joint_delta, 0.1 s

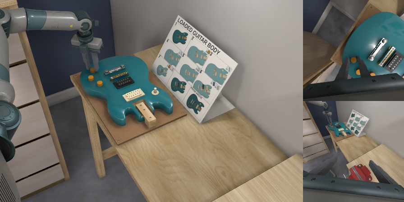R joints 75 37 -37 114 -79 86 -1, 551 -68 368, 14 73 -67, 98 -21 -3, 128. L joints 57 111 -79 86 -81 68 46, 257 846 84, 3 9 -100, 94 -33 0, 31. Torso joints 695. Base. Camera 491 -440 1101, 2 72 -70, 100 -4 -1

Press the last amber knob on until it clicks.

R501500500500501500500500 L508526559523485556517500 B500500500
